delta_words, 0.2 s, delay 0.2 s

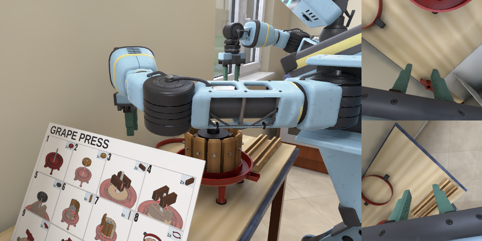R 224 194 1168, 1 100 0, 94 -1 34, 44. L -151 272 753, 0 100 0, -7 0 -100, 40. Base. Camera 1264, 0 31 95, 100 1 0

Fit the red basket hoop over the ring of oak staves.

R left 87 down 71 near 37 cw 28 L right 23 down 73 away 86 ccw 30 open 4 B500500500
